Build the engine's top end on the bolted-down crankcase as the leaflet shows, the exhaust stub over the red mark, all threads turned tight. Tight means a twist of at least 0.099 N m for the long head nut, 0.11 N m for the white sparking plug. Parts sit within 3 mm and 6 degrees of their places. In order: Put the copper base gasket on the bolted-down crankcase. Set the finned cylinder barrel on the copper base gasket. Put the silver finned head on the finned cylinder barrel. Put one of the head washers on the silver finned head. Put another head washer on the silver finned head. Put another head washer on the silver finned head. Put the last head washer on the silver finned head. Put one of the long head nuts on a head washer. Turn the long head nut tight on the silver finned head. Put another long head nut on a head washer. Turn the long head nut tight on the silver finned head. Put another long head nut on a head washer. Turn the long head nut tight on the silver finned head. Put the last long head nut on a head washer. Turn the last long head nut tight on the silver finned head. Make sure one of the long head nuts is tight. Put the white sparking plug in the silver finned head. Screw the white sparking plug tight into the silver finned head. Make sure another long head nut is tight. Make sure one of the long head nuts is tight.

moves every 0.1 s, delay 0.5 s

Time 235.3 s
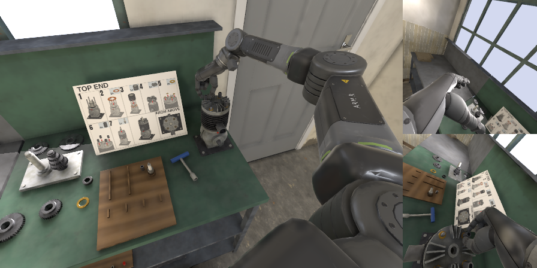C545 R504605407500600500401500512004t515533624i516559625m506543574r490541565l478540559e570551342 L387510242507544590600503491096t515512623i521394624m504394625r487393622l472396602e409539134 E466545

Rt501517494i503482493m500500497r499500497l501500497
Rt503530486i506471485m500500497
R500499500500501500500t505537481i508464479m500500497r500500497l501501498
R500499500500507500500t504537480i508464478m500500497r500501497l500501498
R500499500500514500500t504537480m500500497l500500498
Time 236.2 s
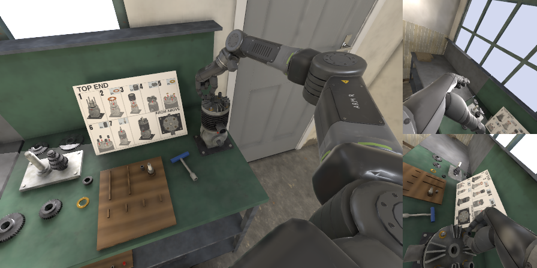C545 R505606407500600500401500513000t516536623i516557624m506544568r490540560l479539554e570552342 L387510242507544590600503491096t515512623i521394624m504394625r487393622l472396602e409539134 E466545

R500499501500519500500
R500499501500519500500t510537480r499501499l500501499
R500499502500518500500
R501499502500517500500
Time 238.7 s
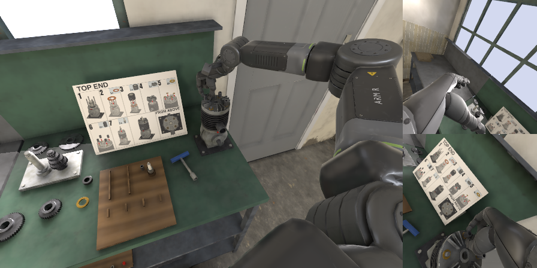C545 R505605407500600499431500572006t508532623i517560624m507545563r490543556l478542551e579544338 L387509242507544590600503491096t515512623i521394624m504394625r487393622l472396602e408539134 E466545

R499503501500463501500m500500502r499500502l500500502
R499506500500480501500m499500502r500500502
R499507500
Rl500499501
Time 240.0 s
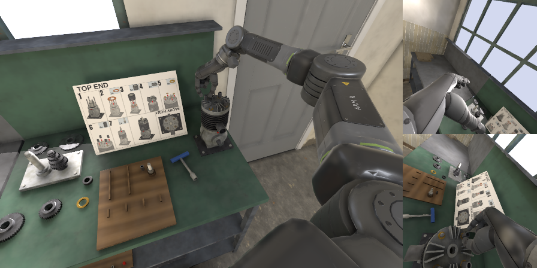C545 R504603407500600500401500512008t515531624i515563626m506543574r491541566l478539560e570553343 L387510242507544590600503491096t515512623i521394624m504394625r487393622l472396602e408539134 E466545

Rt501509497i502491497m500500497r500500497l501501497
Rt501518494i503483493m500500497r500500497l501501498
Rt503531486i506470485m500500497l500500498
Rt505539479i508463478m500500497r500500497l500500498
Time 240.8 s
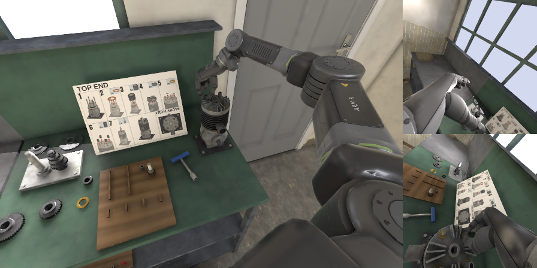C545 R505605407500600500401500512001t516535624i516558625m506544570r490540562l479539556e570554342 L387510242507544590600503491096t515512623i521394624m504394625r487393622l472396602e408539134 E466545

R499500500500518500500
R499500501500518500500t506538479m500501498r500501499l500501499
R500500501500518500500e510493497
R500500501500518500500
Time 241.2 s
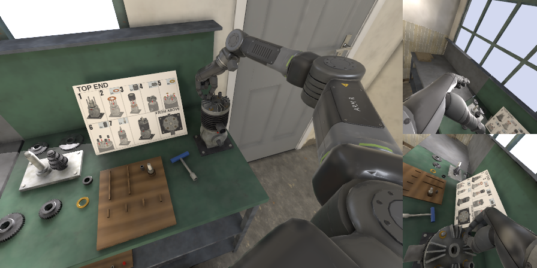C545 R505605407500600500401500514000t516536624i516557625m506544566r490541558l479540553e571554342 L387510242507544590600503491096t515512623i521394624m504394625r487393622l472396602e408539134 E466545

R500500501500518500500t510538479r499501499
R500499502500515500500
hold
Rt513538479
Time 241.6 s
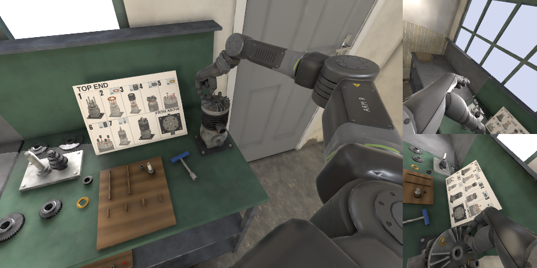C545 R504605407500600500407500537000t513536623i517557625m506545563r490541557l478541552e576553340 L387510242507544590600503491096t515512623i521394624m504394625r487393622l472396602e408539135 E466545

hold
hold
R500499502500506499500t514539478i507465478
R500500502500511499500
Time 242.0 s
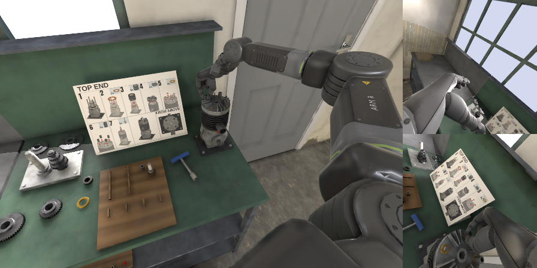C545 R505606407500600500419500559000t510537623i517556625m506545562r490543556l478542551e579550339 L387510242507544590600503491096t515512623i521394624m504394625r487393622l472396602e408539135 E466545

R501500502500514500500
R501499501500514500500t516539478
R501499502500515500500e501494499
R501499502500514499500
R501499502500509499500t518539477i507466479
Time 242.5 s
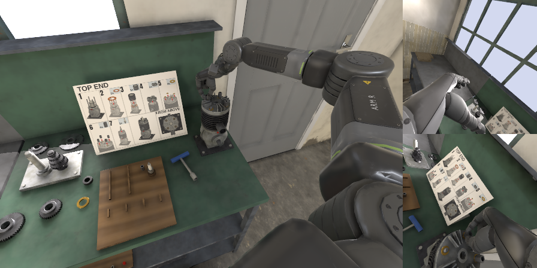C545 R504606407500600499422500562000t510537623i517556625m506545562r489543556l478542551e579550339 L387510242507544590600503491096t515512623i521394624m504394625r487393622l472396602e408539135 E466545

hold
hold
Rt515530486i504474486
Rt506511497i501490496
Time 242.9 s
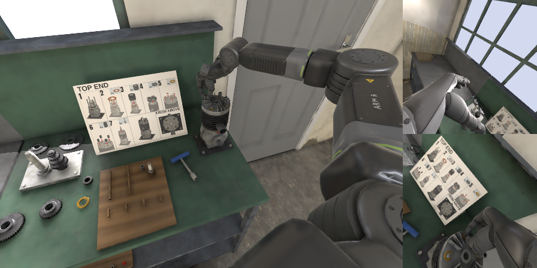C545 R504606407500600499436500577000t508537623i517556624m506545562r489543556l478542551e580548338 L387510242507544590600503491096t515512623i521394624m504394625r487393622l472396602e409539134 E466545

Rt500499500i500501500
Rt500499500
R502500501t500499500i499502500
R501500501500500500500t500499500
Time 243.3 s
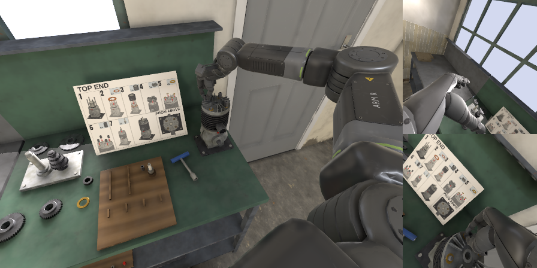C545 R504606407500600500442500581000t508537623i517555624m506545562r489543556l478542551e580548339 L387510242507544590600503491096t515512623i521394624m504394625r487393622l472396602e409539134 E466545

R501500500t501498499i500502499
Rt500498499
hold
Rt500499500
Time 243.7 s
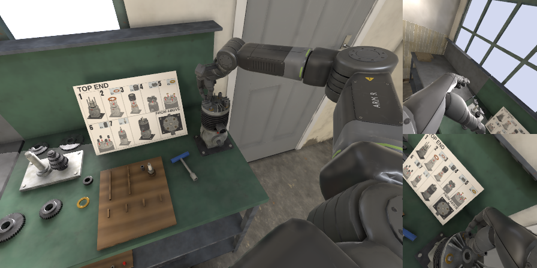C545 R504606407500600500442500581002t508534623i517558625m506545562r489543556l478542551e580548339 L387510242507544590600503491096t515512623i521394624m504394625r487393622l472396602e409539134 E466545

hold
Ri500499500
hold
hold
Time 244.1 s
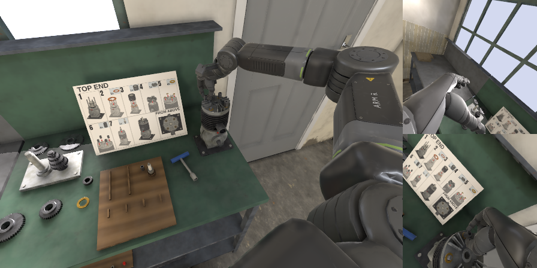C545 R505606407500600500442500581005t508533623i517560624m506545562r489543556l478542551e580548338 L387510242507544590600503491096t515512623i521394624m504394625r487393622l472396602e408539134 E466545

R500485500t507502501i499501500m500498512r501498510l501497508
R500473500t507507499i499496498m500498509r501498508l501498506
R500477500t506513497i500489497m500500503r500500502l501500502
R499491500t502495502i499504502m500500502r500500502l500500502
Rt500491503m500500502
R499500501m500499503r500500502
Rm500500502r500500502l500500502
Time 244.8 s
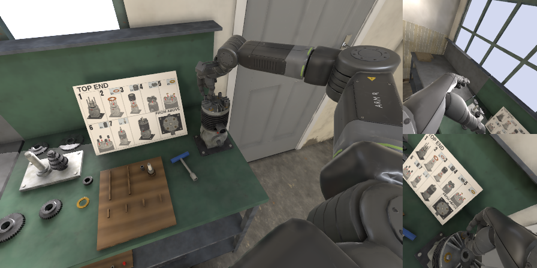C545 R505602407500600500442500581005t512533623i517561624m507543569r490541561l479539555e580547338 L387510242507544590600503491096t515512623i521394624m504394625r487393622l472396602e408539134 E466545

R500501501500496500500t500500499i499500500
R500503501500489500500t500501500i500499500
R500505501500483500500
R500505501500481500500
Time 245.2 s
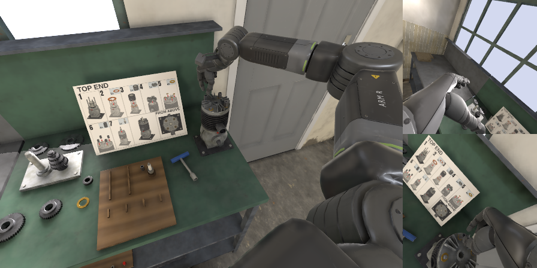C545 R505598407500600500442500581007t515531624i516563625m507543572r490541565l479539558e580546338 L387510242507544590600503491096t515512623i521394624m504394625r487393622l472396602e408539134 E466545

R500505501500480500500
R500505501500480500500e495504502
R500505501500480500500e493503503
R500505500500480500500
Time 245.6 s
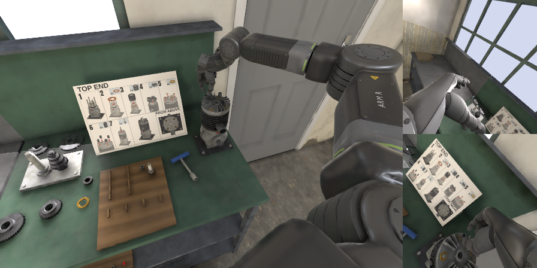C545 R505599407500600500434500575008t515531624i515563626m507543574r490541566l478539560e580546338 L387510242507544590600503491096t515512623i521394624m504394625r487393622l472396602e408539134 E466545

R499504500500484500500
R499504500
hold
R500502500
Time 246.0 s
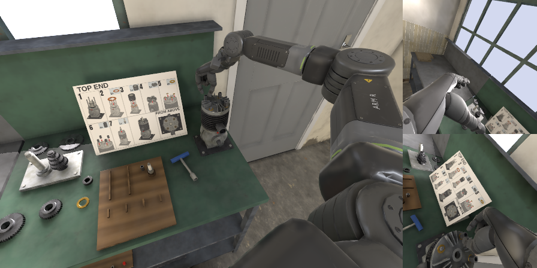C545 R505601407500600500416500554007t515531625i515563626m507543574r490541566l478539560e579549339 L387510242507544590600503491096t515512623i521394624m504394625r487393622l472396602e408539134 E466545

hold
hold
hold
R500504500t500503499i500496499
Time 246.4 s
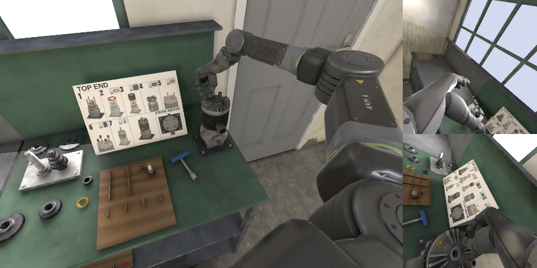C545 R505603407500600500407500538007t515531625i515563626m507543574r490541566l478539560e576550340 L387510242507544590600503491096t515512623i521394624m504394625r487393622l472396602e408539134 E466545

R500507500t501510497i501490497m500501499r500500498l501500498
R500506500t500504499i500496499m500501500r499500500l501500500
Rt501509498i501492498m500500498r500500498l500500498
Rt502516495i503485495m500500497r500500497l500500497
Rt502519493i503482493
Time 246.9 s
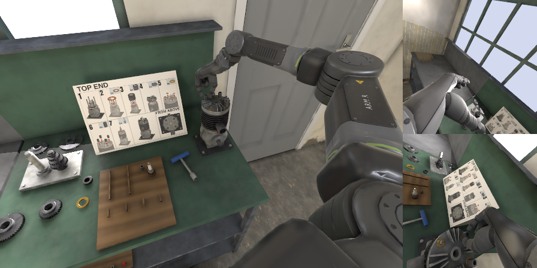C545 R505603407500600500408500538007t515531625i516563626m507543574r490541566l478539560e576550340 L387510242507544590600503491096t515512623i521394624m504394625r487393622l472396602e408539134 E466545

Rt501515495i502485495m500500497r500500497l501501497
Rt502524490i504477489m500500497r500500497
Rt505536481i508466480m500500497l500501498
R500501501500504500500t506538479i508464478m500500497r500500497l500500498
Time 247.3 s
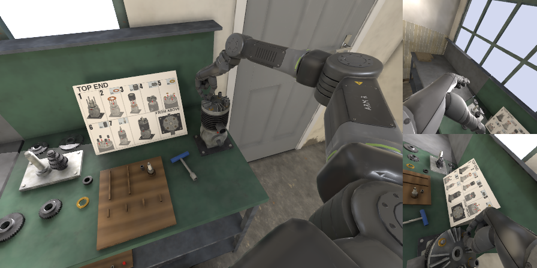C545 R505605407500600500408500538001t515535624i516559625m507544572r490540565l479539558e576551340 L387510242507544590600503491096t515512623i521394624m504394625r487393622l472396602e408539135 E466545

R500501501500511500500m500500497l500500498
R500501501500516500500t505538479i508464478m500500497r500501498l500501498
R500501501500518500500t506538479m500500497r500501498
R500501501500519500500
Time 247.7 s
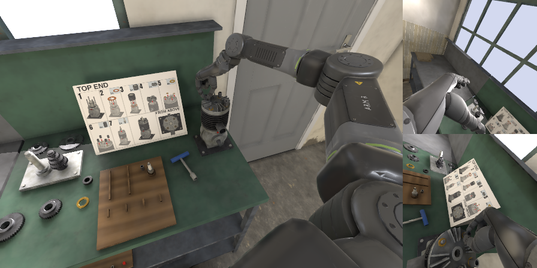C545 R505605407500600500408500538000t515536624i516558625m507544569r490540561l479540555e576551340 L387510242507544590600503491096t515512623i521394624m504394625r487393622l472396602e408539135 E466545

R500501502500519500500
R500501502500519500500t510538479m500501499r499501499l500501499e501491499
R500501502500519500500
R501501502500519500500
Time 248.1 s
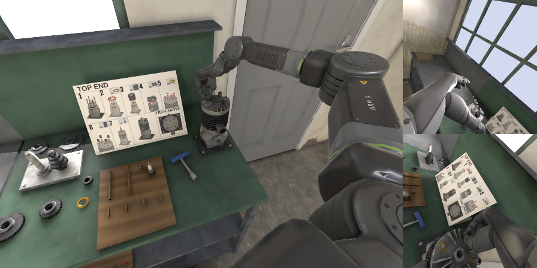C545 R505605407500600500415500552000t513536623i516557624m507544565r490541558l478541552e578550340 L387510242507543590600503491096t515512623i521394624m504394625r487393622l472396602e408539135 E466545

R501500502500519500500
R501500502500515499500t515538479i507466479r500501500
hold
R502500502t518539478
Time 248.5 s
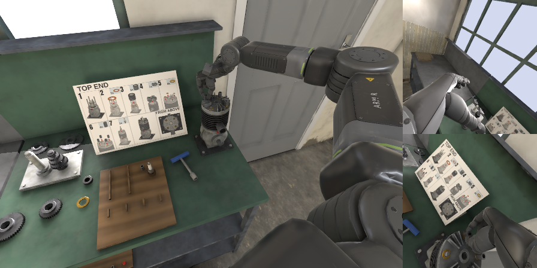C545 R505605407500600500432500573000t510537623i517556624m507545563r490542556l478542551e580548339 L387509242507543590600503491096t515512623i521394624m504394625r487393622l472396602e408539135 E466545

hold
hold
R500500501500500500500
hold
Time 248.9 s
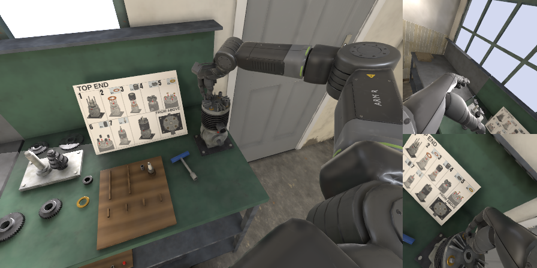C545 R504605407500600500450500587000t507537623i517555624m507545563r490542556l478542551e579546339 L387509242507544590600503491096t515512623i521394624m504394625r487393622l472396602e408539135 E466545

Rt519539478i507467480
R501500501
R500500501t520539477
hold
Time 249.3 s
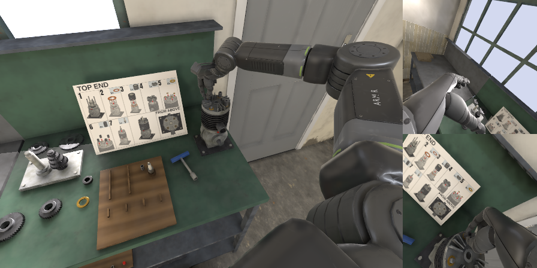C545 R504605407500600500450500587000t508537623i517555624m507545563r490543556l478542551e579546339 L387509242507544590600503491096t515512623i521394624m504394625r487393622l472396602e408539135 E466545

hold
hold
Rt515530486i504476487
Rt505509497i501492497
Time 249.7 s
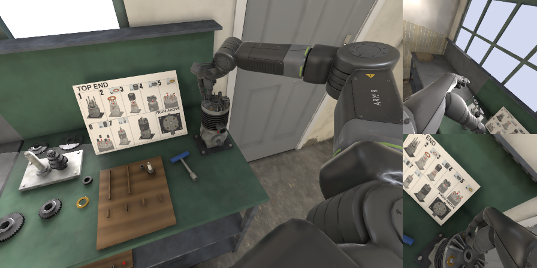C545 R504605407500600500450500587000t508537623i517555624m507545563r490543556l478542551e579546339 L387509242507544590600503491096t515512623i521394624m504394625r487393622l472396602e408539135 E466545

Rt500499500i500501500
Rt500499500
Rt500499500i499501500
Rt501498500i500502500
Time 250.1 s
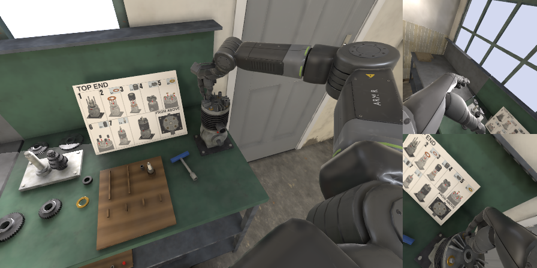C545 R504605407500600500450500587000t509536623i517556624m507545563r490543556l478542551e579546339 L387509242507544590600503491096t515512623i521394624m504394625r487393622l472396602e408539135 E466545

Ri500502500
Rt501498500i500502500
hold
Rt502498500m500499503r500499502l500499502
Rt503499500i499500500m500499505r500498504l501498504
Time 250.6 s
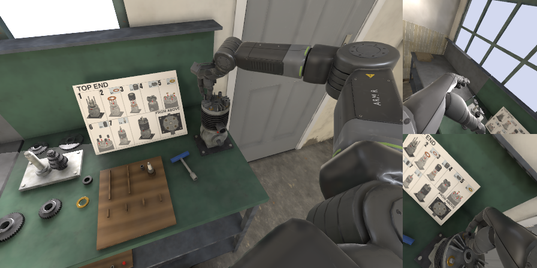C545 R504605407500600500450500587003t508533623i517558625m507545563r490543556l478542551e579546339 L387509242507544590600503491096t515512623i521394624m504394625r487393622l472396602e408539135 E466545

Rt504499501i499500500m499499506r500499505l501499504
Ri499501500m499500505r500499505l501499504
Rt503499501m499500504l501499503
Rm500500503r500499503
Rm500500503l501499502
hold
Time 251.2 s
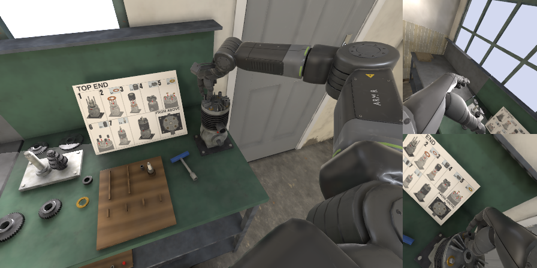C545 R504605407500600500450500587006t510532623i517561625m507544565r490542558l478541553e579546339 L387509242507544590600503491096t515512623i521394624m504394625r487393622l472396602e408539134 E466545

Rt501498501r500500501
R500495499t501497501i499502501m499500501
R501483499l500500501
R501471499t501497500
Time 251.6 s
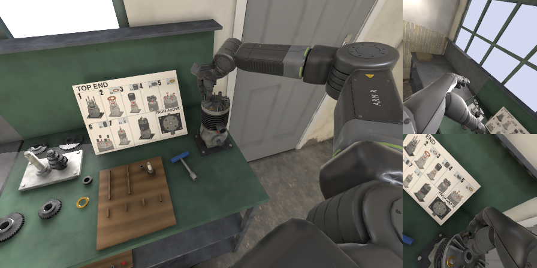C545 R504606407500600500450500587006t513532624i516562625m506544571r490540563l478540557e579546338 L387509242507544590600503491096t515512623i521394624m504394625r487393622l472396602e408539134 E466545

R500470499
Rm500500501r500500501
hold
hold
hold
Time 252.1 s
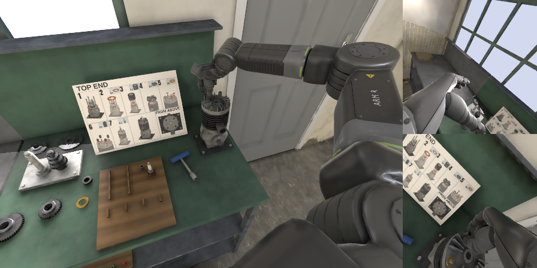C546 R505605407500600500450500587007t514532624i516564626m506544574r490540566l478539559e579546338 L387509242507544590600503491096t515512623i521394624m504394625r487393622l472396602e408539134 E466545

hold
R486502496t500499500i500501499
R471505491t500496500i500504499
R459508487500501500500i500504500
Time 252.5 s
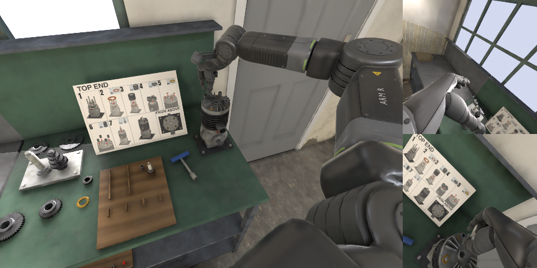C545 R505597407500600500450500587009t515529624i515564626m506544574r490540566l478539560e580544339 L387509242507543590600503491096t515512623i521394624m504394625r487393622l472396602e408539135 E466545

R454511484e470497511
R452515482e466497511
R454516481e466501510
R456519480e465504509
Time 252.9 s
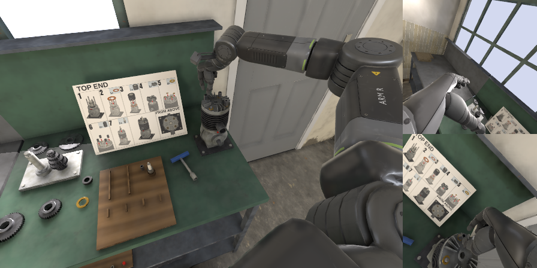C545 R503598406500600500450500587010t515529624i515564626m506544575r490540566l478539560e578544339 L387509242507544590600503491096t515512623i521394624m504394625r487393622l472396602e408539134 E466545

R457521479500501500500e466506507
R460524477e465508506
R462526477e468510504
R464528476e467512503
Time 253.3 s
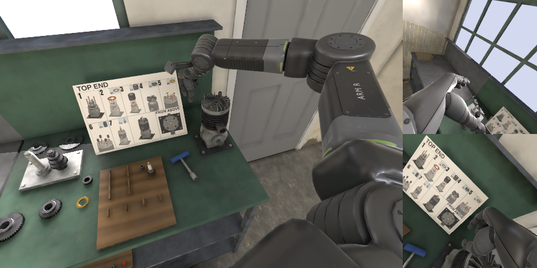C545 R488602401500600500451500587015t515526624i515568625m506544575r490540566l478539560e567543343 L387509242507544590600503491096t515512623i521394624m504394625r487393622l472396602e408539135 E466545

R467530475e468515501
R470533474e469517500
R472535473e471517498
R476536473500501500500
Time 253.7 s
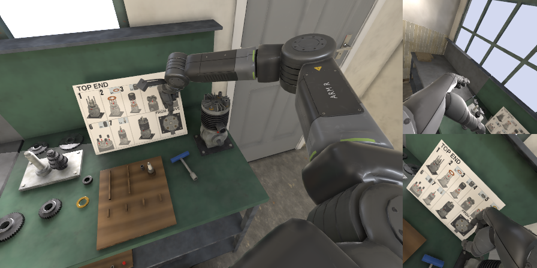C545 R467611391500600500452500588015t515526624i515568626m506544575r490540566l478539560e553545346 L387509242507544590600503491096t515512623i521394624m504394625r487393622l472396602e408539135 E466545

R479537473
R483541472
R486539474
R490532478500501501500e483520494
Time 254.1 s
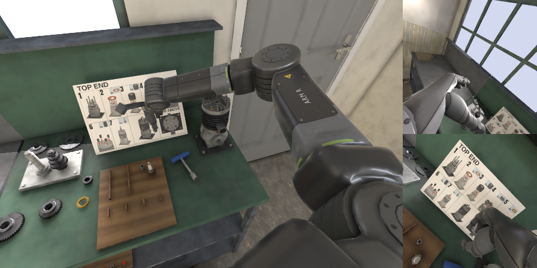C545 R453624381501600500452500588015t515526624i515568626m506544575r490540566l478539560e540551347 L387509242507544590600503491096t515512623i521394624m504394625r487393622l472396602e408539135 E466545

R494524484e489512496
R498512492
hold
hold
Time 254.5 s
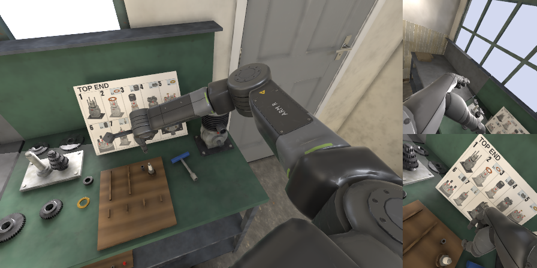C545 R444641369501600500453501588015t515526624i515568626m506544575r490540566l478539560e529561345 L387510242507544590600503491096t515512623i521394624m504394625r487393622l472396602e409539134 E466545

hold
hold
hold
hold
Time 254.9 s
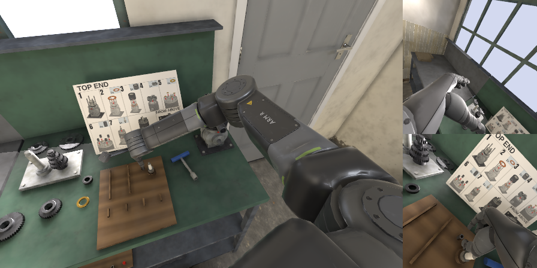C545 R441650362500600500453500589015t515526624i515568626m506544575r490540566l478539560e524566343 L387509242507544590600503491096t515512623i521394624m504394625r487393622l472396602e409538135 E466545

R502500500
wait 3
R501507501
R501515501
R501517501
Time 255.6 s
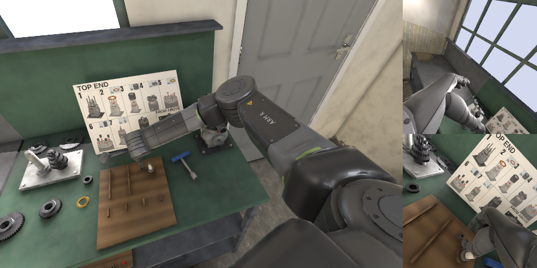C545 R441650362500600500453500589015t515526624i515568626m506544575r490540566l478539560e524566343 L387509242507544590600503491096t515512623i521394624m504394625r487393622l472396602e409539135 E466545

R500514501
R500511500500499500500
R501508501
R501504501
hold
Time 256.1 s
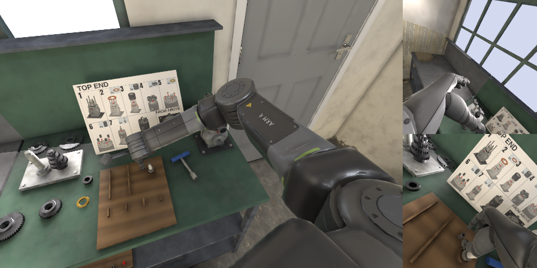C545 R441653362500600499453501589015t515526624i515568626m506544575r490540566l478539560e524568343 L387509242507544590600503491096t515512623i521394624m504394625r487393622l472396602e408539135 E466545

hold
hold
Rt501505500i500495500
hold
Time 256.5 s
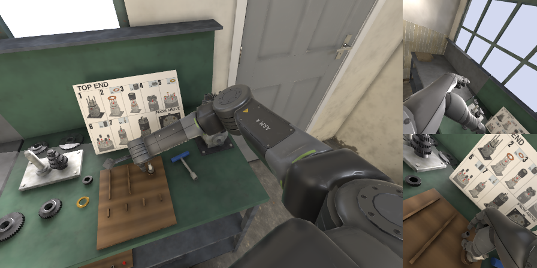C545 R441658362500600500453500588015t515526624i515568626m506544575r490540566l478539560e523572342 L387509242507544590600503491096t515512623i521394624m504394625r487393622l472396602e409539135 E466545

Rt500505500i500494500
Rt500504500i500494500
Rt500503500i501494500
Rt500504500i501494500
Rt500504500i501494500
R501500500t500503499i500495498m500500499r500500499
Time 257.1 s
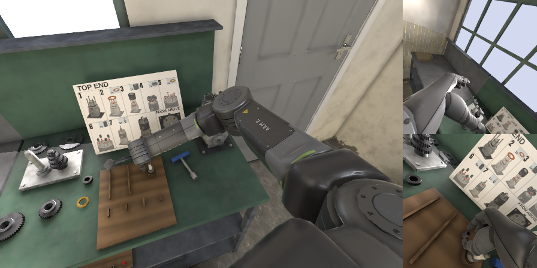C545 R441659362500600500453500588010t515529624i515564626m506544575r490540566l478539560e523572342 L387509242507544590600503491096t515512623i521394624m504394625r487393622l472396602e409539135 E466545

Rt500508497i501490496m500500497r500500498l501501498
Rt501514495i502486494r500500497
R501498501m500500497r500500497l501500497
R501494501t502515495m500500497r500500497l500500497
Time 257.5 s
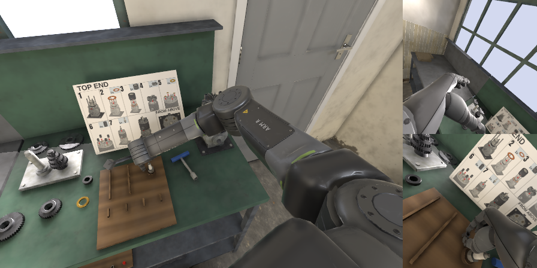C545 R441659362500600500453500588004t515533624i516558626m506544575r490540566l478539560e523572342 L387509242507544590600503491096t515512623i521394624m504394625r487393622l472396602e409539135 E466545

R500488501m500500497r500500497
R500483500i502486495m500500497r500500497l500500498
R501480500m500500497r500500497l501501498e502487503
R501480501e502486503
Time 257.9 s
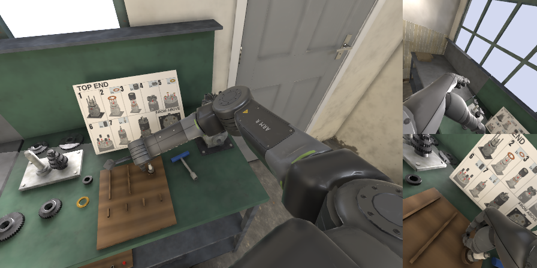C545 R441659362500600500453500588002t515533624i516556625m506544572r490540564l479540558e523572342 L387509242507544590600503491096t515512623i521394624m504394625r487393622l472396602e409539135 E466545

R500485500500500500500t502514496m500500497r500501498l500501498e500490502
R501493500
R501497500m500500497r499501498l500500498
hold
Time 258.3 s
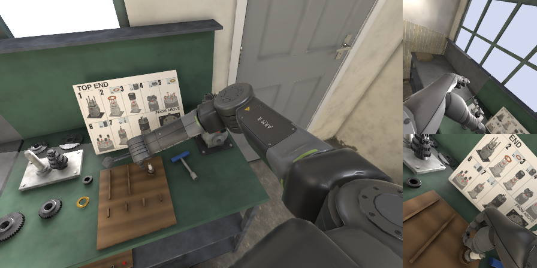C545 R441656362500600500453500588001t515534624i516556625m506544569r490540561l479540555e524570342 L387509242507544590600503491096t515512623i521394624m504394625r487393622l472396602e409539135 E466545

hold
R506488511500505500500m500501499r500502499l500501499
R512476520500510500500
R519466527500513500500
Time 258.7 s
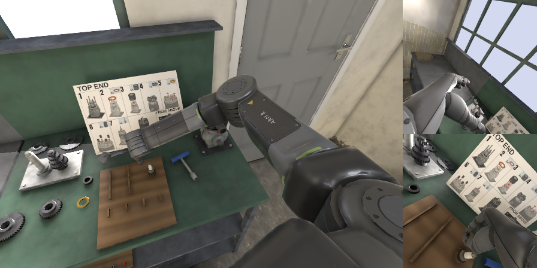C545 R441649362500600500453500588002t515534624i516556626m506544565r491540558l479541553e525566343 L387510242507543590600503491096t515512623i521394624m504394625r487393622l472396602e409539135 E466545

R525463528500515500500e518478506
R530461528500516500500e522476505
R535462526500516500500e523477505
R537464523500516500500 Le500500500
